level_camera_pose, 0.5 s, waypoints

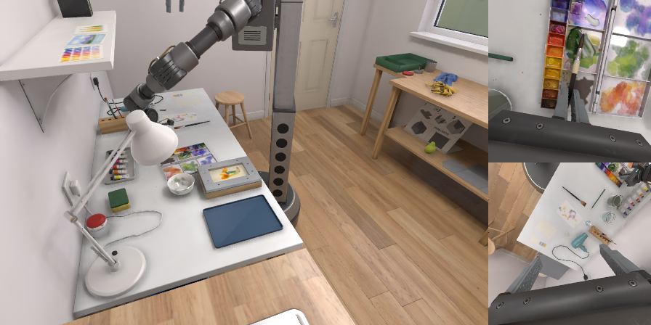R -344 202 1605, -15 99 -5, -33 -10 -94, 110. L -368 739 1108, 21 97 8, 37 0 -93, 8. Base. Camera 769, 0 58 82, 100 0 0
R414551651485599495467490406110 L408685527521597508537500407008 B500500500

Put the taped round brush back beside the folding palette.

L408687527521597508537500407000
